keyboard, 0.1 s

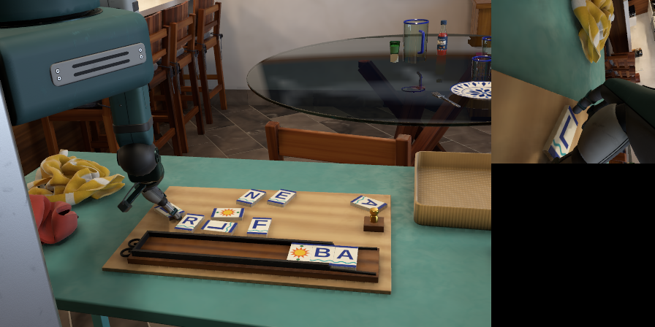R -220 568 1116, 42 86 28, -56 0 83, 53, tips 16 0 124, 15 93 125, 6 43 74. Base. Camera 590, -3 39 92, 100 7 0

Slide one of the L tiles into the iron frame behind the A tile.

> x6 thumb -1 7 0 index 0 -8 0
